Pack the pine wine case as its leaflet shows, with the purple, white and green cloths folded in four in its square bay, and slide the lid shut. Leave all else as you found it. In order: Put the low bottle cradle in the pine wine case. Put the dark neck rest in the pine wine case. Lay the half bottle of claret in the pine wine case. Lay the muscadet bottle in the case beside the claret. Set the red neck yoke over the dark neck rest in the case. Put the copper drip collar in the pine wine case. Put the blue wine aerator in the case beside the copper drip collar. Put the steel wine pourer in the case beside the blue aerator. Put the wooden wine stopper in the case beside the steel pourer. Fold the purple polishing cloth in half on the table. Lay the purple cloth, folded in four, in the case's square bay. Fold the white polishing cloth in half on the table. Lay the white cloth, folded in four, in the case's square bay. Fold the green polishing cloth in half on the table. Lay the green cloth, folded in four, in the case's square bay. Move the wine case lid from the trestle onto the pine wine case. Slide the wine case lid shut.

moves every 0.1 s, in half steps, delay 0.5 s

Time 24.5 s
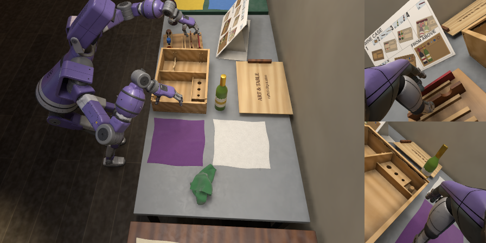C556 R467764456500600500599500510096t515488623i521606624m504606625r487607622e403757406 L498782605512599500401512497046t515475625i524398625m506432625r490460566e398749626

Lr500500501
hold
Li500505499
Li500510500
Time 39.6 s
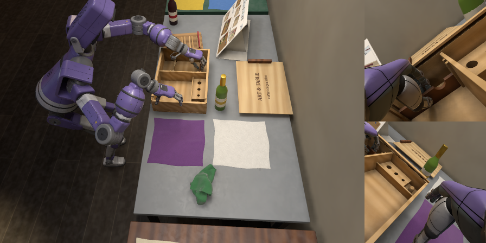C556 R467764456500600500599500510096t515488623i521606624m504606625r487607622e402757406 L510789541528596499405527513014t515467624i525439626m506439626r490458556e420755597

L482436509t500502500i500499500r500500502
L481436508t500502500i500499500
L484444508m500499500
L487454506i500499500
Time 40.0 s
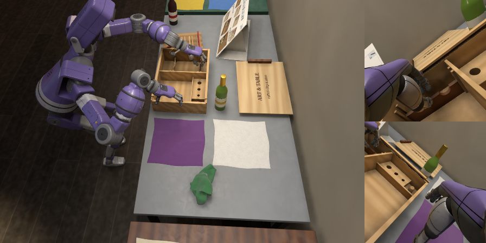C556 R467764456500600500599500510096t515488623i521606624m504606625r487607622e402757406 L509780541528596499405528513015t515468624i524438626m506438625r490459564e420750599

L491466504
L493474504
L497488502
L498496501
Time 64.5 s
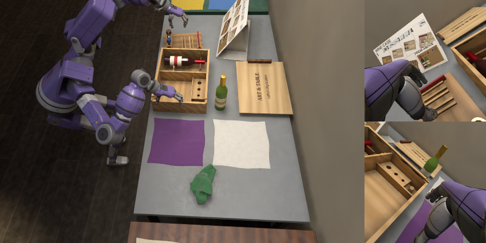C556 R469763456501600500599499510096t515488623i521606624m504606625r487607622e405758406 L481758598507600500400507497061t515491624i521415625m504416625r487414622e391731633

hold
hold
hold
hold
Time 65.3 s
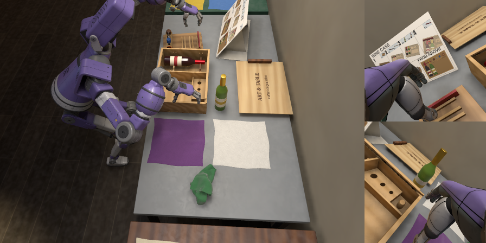C556 R489763458501600500599499510096t515488623i521606624m504606625r487607622e425758408 L501758600507600500400507497061t515491624i521415625m504416625r487414622e410732635

R503500501497494495500
R504498499494490492500
R506496501492486488500t500501500i500499500r500499500
R507496503491482487500m500499500
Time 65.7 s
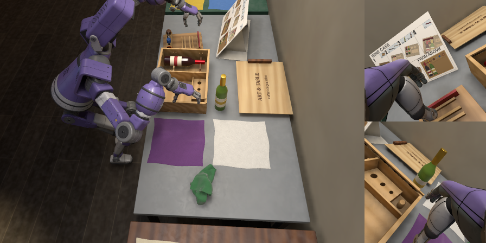C556 R489764458500600500599500510096t515488623i521606624m504606625r487607622e425758408 L501758600507600500400507497061t515491624i521415625m504416625r487414622e410732635

R508498502492478484500
R508498502491478482500
R508496502489478481500m500499500
R508496502488478482500
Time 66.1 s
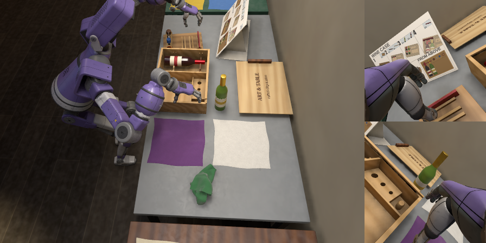C556 R491763458507600496598494518096t515488623i521605624m504606625r487607622e423758407 L501758600507600500400507497061t515491624i521415625m504416625r487414622e410732635

R508498502489476483500r500499500
R508496502491476482500
R509496499491478482500t500501501i500499501m500499500
R510498501489478483500
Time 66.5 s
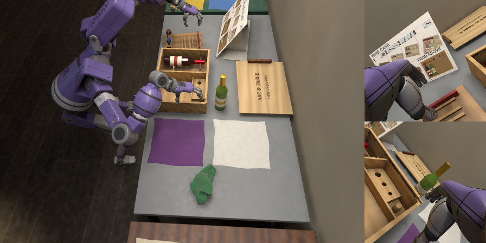C556 R493762458521597491592484535096t515489623i521605624m504605625r487606622e420758405 L501758600507600500400507497061t515491624i521415625m504416625r487414622e410732635

R510498501489478483500
R508498502491478482500
R507498500489478481500m500499500r500499500
R509498499488478482500
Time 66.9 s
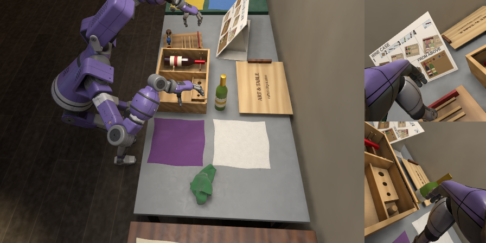C556 R495761459535593488582476552096t515489623i521605624m504605625r488605622e415757402 L501758600507600500400507497061t515491624i521415625m504416625r487414622e410732635

R510496501489476483500
R510496501491476482500
R509498499491478482500t500501500i500499500
R509498499489478483500
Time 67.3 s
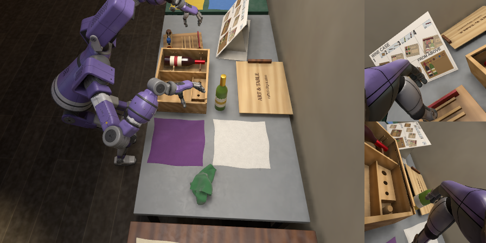C556 R498761459550586487568470567096t515490624i521604625m504604625r488604622e410756400 L501758600507600500400507497061t515491624i521415625m504416625r487414622e410732635

R509498499489478483500m500499500r500499500
R509500499491478482500
R509500499491476482500m500499500
R509498499489478483500
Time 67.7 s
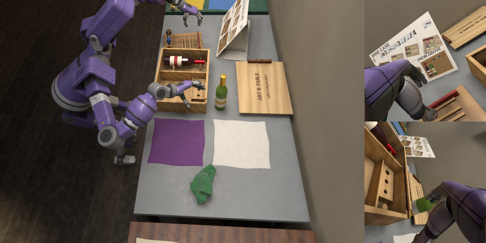C556 R501759459564576491549469581096t515491624i521603625m504603625r488604622e406753398 L501758600507600500400507497061t515491624i521415625m504416625r487414622e410732635

R512498499488478482500t500501500i500499500m500499500r500499500
R513500501488478482500
R514502503489478481500m500499500
R516504506491478482500
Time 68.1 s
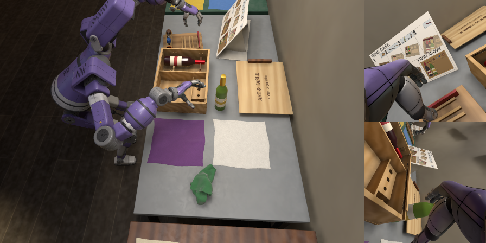C556 R503759459573568497532470590096t515491624i521602625m504603625r488603622e403751397 L501758600507600500400507497061t515491624i521415625m504416625r487414622e410732635

R518508509489476483500i500499500m500499500r500499500
R518508509488476482500
R518508509488478482500t500501500m500499500e523532516
R519510511488478482500e528532520
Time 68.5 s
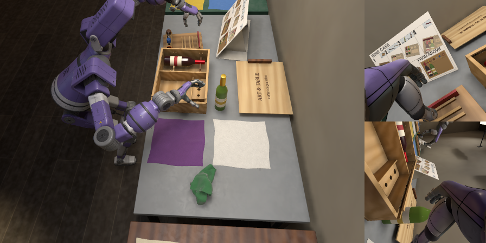C556 R506758459582557504513475596094t515492624i521601625m504602625r488602622e404753397 L501758600507600500400507497061t515491624i521415625m504416625r487414622e410732635

R519510511489478483500i500499500m500499500r500499500
R520508508489478483500
R518508509489478483500t500501500m500499500
R516508509490480485500
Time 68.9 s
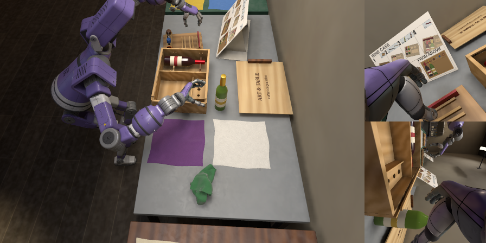C556 R511760462588545516490484598093t515493624i521600625m504601625r488601622e409761400 L501758600507600500400507497061t515491624i521415625m504416625r487414622e410732635

R514506507491484487500
R511504505493490490500
R508502504496492493500
R504502502
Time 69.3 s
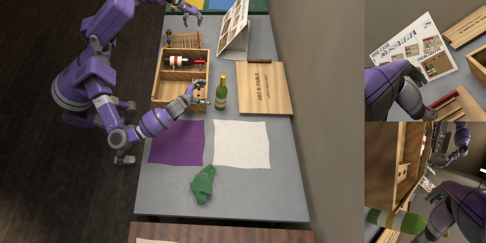C556 R514761465589537527474493596091t515493624i521599625m504600625r488600622e415768406 L501758600507600500400507497061t515491624i521415625m504416625r487414622e410732635

hold
hold
hold
hold
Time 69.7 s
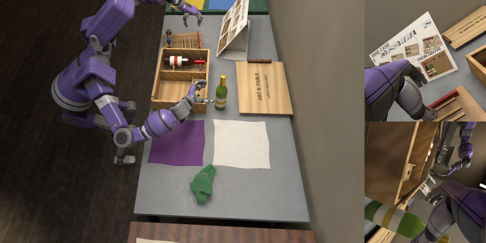C556 R517762466589531533465500594090t515494624i521599625m504600625r488600622e419771409 L501758600507600500400507497061t515491624i521415625m504416625r487414622e410732635

R506504501m500499500r500499500
R511508505t500501500i500498500m500498500r500498500
R517512508
R523514509t500503500i500497500m500497500r500497500
R528520510m500498500
R532524512t500503500i500498500m500497500r500497500
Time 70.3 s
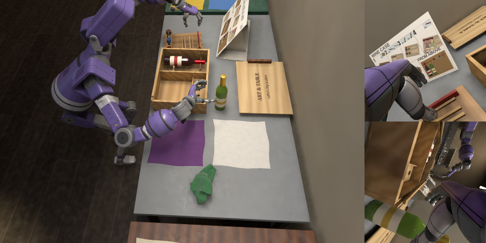C556 R517762466589531534464500593090t515494624i521599625m504600625r488600622e420771410 L501758600507600500400507497061t515491624i521415625m504416625r487414622e410732635

R535524513
R535524513t500502500i500498500m500498500r500498500
R529522512
R526518509t499502500m500498500r500498500
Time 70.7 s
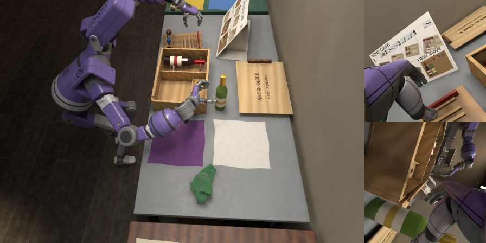C556 R522766468589531534464500593084t515497624i521596625m504597625r488597622e424773413 L501758600507600500400507497061t515491624i521415625m504416625r487414622e410732635

R519514507m500499500
R513510506
hold
hold
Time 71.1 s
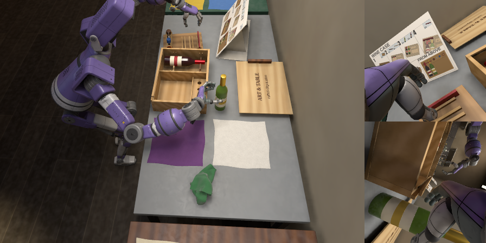C556 R529771471589531534464500593080t516499624i521594625m504595625r488595622e429776419 L501758600507600500400507497061t515491624i521415625m504416625r487414622e410732635

hold
hold
Rt500505500i500496500m500497500r500497500
Rt500507500i500494500m500495500r500495500
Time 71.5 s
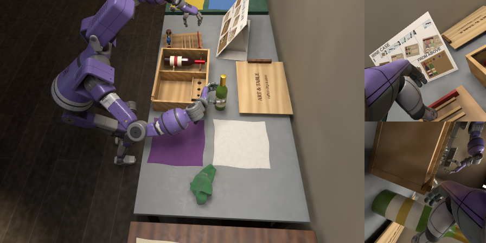C556 R533773472589531534464500593078t515500624i521594625m504594625r488594621e431776422 L501758600507600500400507497061t515491624i521415625m504416625r487414622e410732635

Rt500507500i500494500m500495500r500495500
Rt500506500i500494500m500495500r500495500
Rt500506500i500494500m500495500r500495500
Rt500505500i500494500m500495500r500495500
Rt500505500i500494500m500495500r500495500
Rt500504500i500499500m500495500r500495500
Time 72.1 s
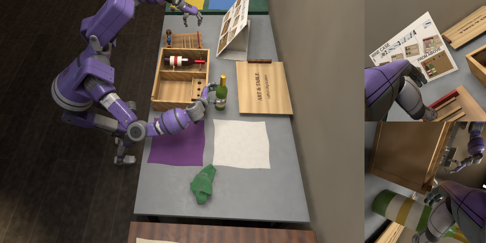C556 R532773472589531534464500593068t515506624i521589625m504589625r488589621e431776422 L501758600507600500400507497061t515491624i521415625m504416625r487414622e410732635

Rt500500501m499500500r500495500
Rt501520497i500489499m500495499r500498500
R502500499t503540489i500477496m500489498r500495500
Rt506554479i499469493m501484497r500492499
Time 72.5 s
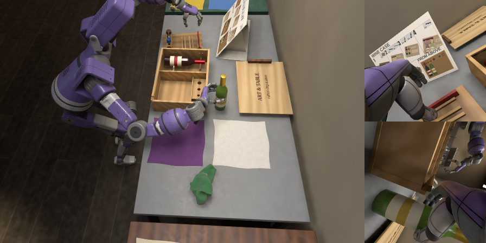C556 R532773472589531534464500593056t515512624i521582625m504584625r488583622e431776422 L501758600507600500400507497061t515491624i521415625m504416625r487414622e410732635

Rt505551479m501484496
Rt505552478i499466491m501481495
hold
hold
Rr501491499
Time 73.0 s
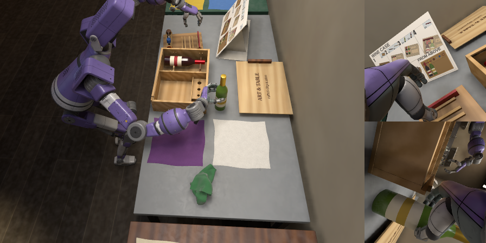C556 R532773472589531534464500593051t515516624i521581625m504583625r488583622e431776422 L501758600507600500400507497061t515491624i521415625m504416625r487414622e410732635

hold
hold
hold
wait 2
R500494500
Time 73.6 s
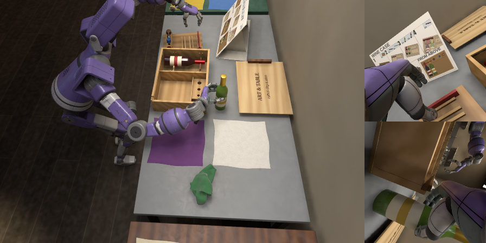C556 R533773472589531534464500593051t515516624i520581625m504583625r488583622e431776422 L501758600507600500400507497061t515491624i521415625m504416625r487414622e410732635

R500486500
R499474498e503486493
R499464498e504482492
R498454501e507480496
R498448501502500499500e509478496
R499438498t500552477m500482496r500492499
R497436499
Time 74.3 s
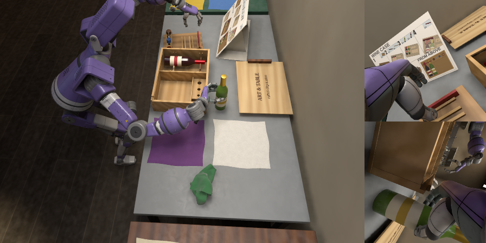C556 R533771472589532534464500593051t519516624i521581625m504582625r488581622e432775421 L502759600507600500400507497061t515491624i521415625m504416625r487414622e410732635

R498432501
R498434501
R497434502t499552477
R494436506499502503500
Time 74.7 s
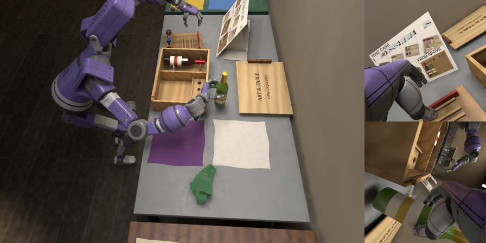C556 R533762472589531534465500594051t519516625i521581625m504582625r488581622e434770420 L501759600507600500400507497061t515491624i521415625m504416625r487414622e410732635

R487450513499504510500
R480464521498504516500t498552477
R476478525498504518500
R474488527496506519500
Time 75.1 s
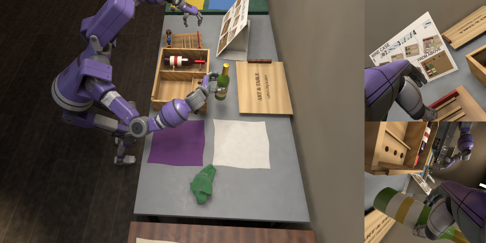C556 R532747472589531534464500593051t519516624i520581625m504581625r488581622e437764421 L501758600507600500400507497061t515491624i521415625m504416625r487414622e410732635

R474496527497506521500
R476494525497506521500e504478499
R476494525496504519500e506478501
R476494525498504518500e508480504
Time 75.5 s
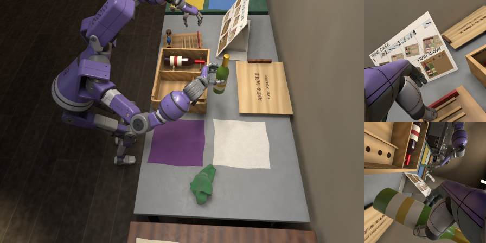C556 R529739476586541531467498595051t516515624i520581625m504582625r487581622e440758422 L501758600507600500400507497061t515491624i521415625m504416625r487414622e410732635

R476494528499504520500
R476494525497506521500
R476494525497506521500
R476494525496504519500
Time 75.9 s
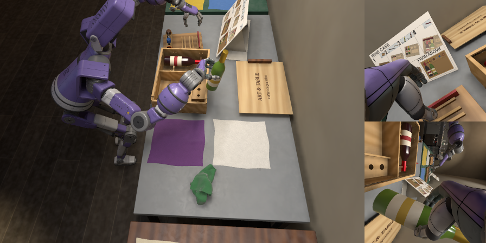C556 R524739481580554526472496596051t516515624i520581625m504582625r487581622e441754422 L501759600507600500400507497061t515491624i521415625m504416625r487414622e410732635

R476494528496504519500t500553477r501491499
R477494527497506521500
R477494527497506521500
R478496524496504519500
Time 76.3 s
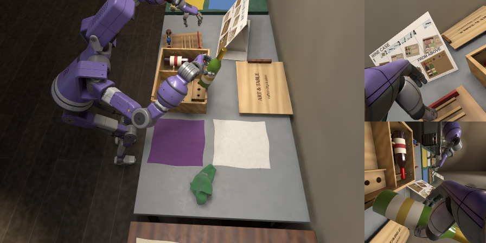C556 R519739487572566521477494597051t515515624i520580625m504582625r487582622e443750424 L501758600507600500400507497061t515491624i521415625m504416625r487414622e410732635

R486496514499504513500
hold
R497496499500500500500
hold
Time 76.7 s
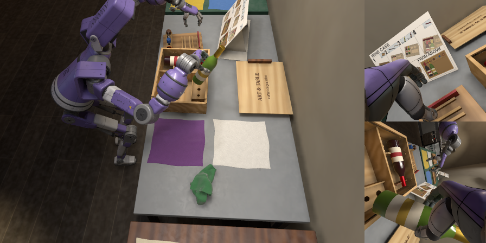C556 R514739492561577517481494598051t514515624i520580625m504582626r488582622e446746427 L501759600507600500400507497061t515491624i521415625m504416625r487414622e410732635

hold
hold
R491498511498502508500
R482498524498504518500
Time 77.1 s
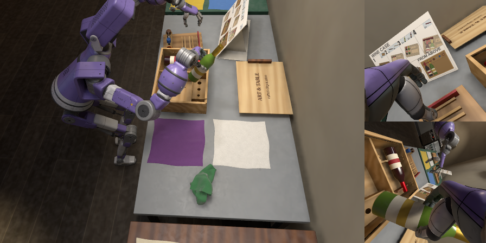C556 R511739495556582515484493599051t513515624i521580625m504582626r488582622e447745429 L501758600507600500400507497061t515491624i521415625m504416625r487414622e410732635

R477498530497506521500t504553477i500469492r501491499
R477498530496506519500
R477500530496506519500
R479502530497506521500
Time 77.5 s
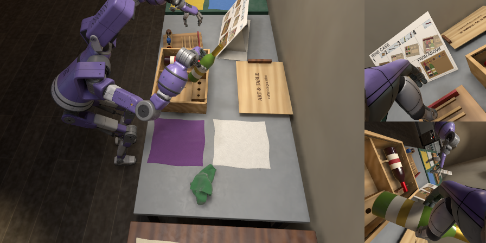C556 R511740496554583514485494599051t512515624i521580625m504582626r488583622e447745429 L501758600507600500400507497061t515491624i521415625m504416625r487414622e410732635

R479502530497506521500
R479504530497504521500
R479506530497504521500t506553478
R479506530497506521500
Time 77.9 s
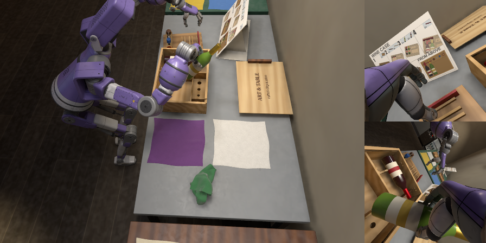C556 R505741502541591509490494599050t512515624i522579625m504582626r488583622e450742434 L501758600507600500400507497061t515491624i521415625m504416625r487414622e410732635

R479506530497506521500
R481506532497506521500
R479506533496504519500e507490522
R481506532496504519500
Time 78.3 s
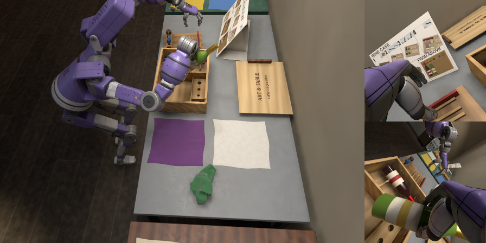C556 R501743509526596506495495600050t512515624i522579625m504582626r488583622e453741439 L501758600507600500400507497061t515491624i521415625m504416625r487414622e410732635

R479508530497506521500
R479508530497506521500t507553477r500491499
R481508532497506521500
R481506532497506521500
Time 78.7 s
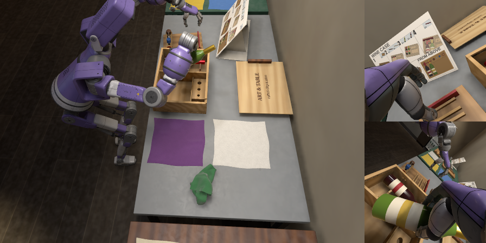C556 R496745516511599502499498600050t513515624i522579625m504582626r488583622e455740445 L501759600507600500400507497061t515491624i521415625m504416625r487414622e410732635

R482508531497506521500
R482508531497506521500
R479508530497506521500
R481510529496504519500
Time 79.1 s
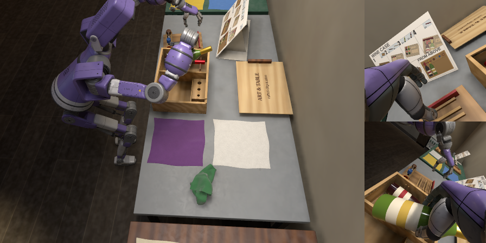C556 R491748522495600500504500600050t513515624i522579625m504582626r488583622e457740451 L501758600507600500400507497061t515491624i521415625m504416625r487414622e410732635

R483514528498504518500
R487518523498504516500
R492522513
R498524504499500503500
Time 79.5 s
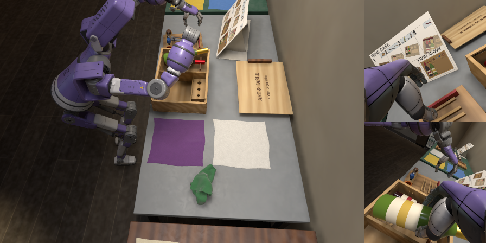C556 R486750529479598498508504600050t514515624i522579625m504582626r488583622e458741456 L501759600507600500400507497061t515491624i521415625m504416625r487414622e410732635

R500520500
R500514500t508553477i498469492r500491499
R500506500
hold
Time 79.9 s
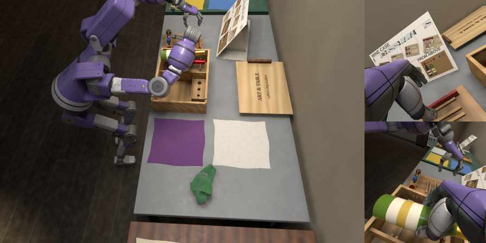C556 R483755534469595497510507599050t514515624i522579625m504582626r488583622e459743460 L501759600507600500400507497061t515491624i521415625m504416625r487414622e410732635

hold
hold
hold
hold
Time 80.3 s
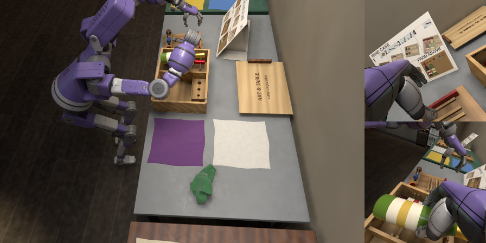C556 R483759534469595497510507599050t515515624i521579625m503582626r488582621e459746459 L501759600507600500400507497061t515491624i521415625m504416625r487414622e410732635

R497494499
Rt504553477m502482495r501492499
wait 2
R500502500499500503500
R500508500
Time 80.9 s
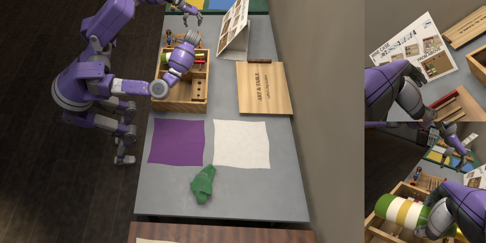C556 R483759534469595497510507599050t516515624i521579625m503581626r487581621e459746459 L501759600507600500400507497061t515491624i521415625m504416625r487414622e410732635

R501514502499500503500
R503520501501500504500
R503528501501498504500e498510497
R502532503501498504500
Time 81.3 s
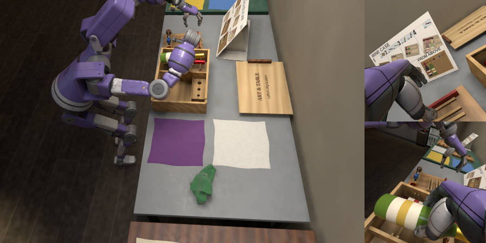C556 R483759534469595497510507599050t516515624i521579626m504581626r488581621e459746459 L501758600507600500400507497061t515491624i521415625m504416625r487414622e410732635

R502534503501498504500
R501534502501498504500t503553477
R503532501
R500532500
